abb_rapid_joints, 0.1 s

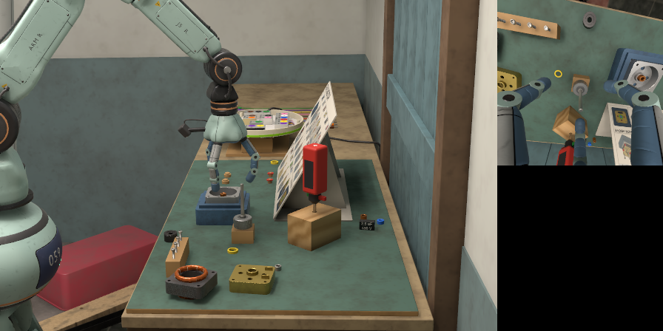R joints -17 25 106 -2 43 -51, 454 139 165, 1 1 -100, 35 94 1, 87, tips 0 -57 147, 42 24 147, -43 24 147. Torso joints 306. Base. Camera 616 -1483 693, -7 95 -29, 100 6 -2
MoveAbsJ [-16.6,24.7,106.3,-1.8,43.2,-51.4], vmax, fine, tool0;
g_MoveTo 87.2;
Set_thumb [0.0,-57.4,146.8];
Set_index [41.9,24.2,146.8];
Set_middle [-42.5,24.4,146.9];
Set_torso [306.3];
Set_base [0.0,0.0,0.0];

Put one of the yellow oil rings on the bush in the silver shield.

MoveAbsJ [-11.8,27.7,107.6,-2.0,38.8,-55.5], vmax, fine, tool0;
g_MoveTo 68.3;
Set_thumb [0.0,-48.4,146.8];
Set_index [31.9,18.2,137.8];
Set_middle [-32.5,18.4,138.9];
